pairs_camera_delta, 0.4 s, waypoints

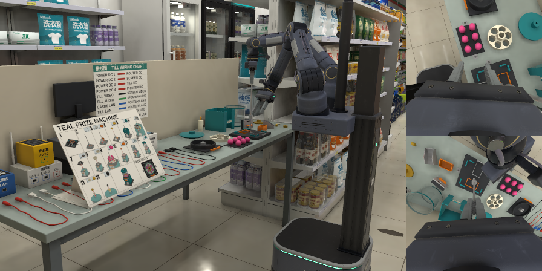R 288 -319 2289, -1 97 22, -7 22 -97, 7. L 313 -141 2204, -48 87 -15, -57 -18 80, 48. Base. Camera 518, 1 -98 -22

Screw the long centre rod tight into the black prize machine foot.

R: position x=+0 y=-1 z=+0 rotation rx=+0.0 ry=+0.1 rz=+0.1 grip=-7 | L: position x=+12 y=-2 z=+155 rotation rx=-5.7 ry=-5.4 rz=+7.1 | base forward=+0 left=+0 turn_left=+0.0
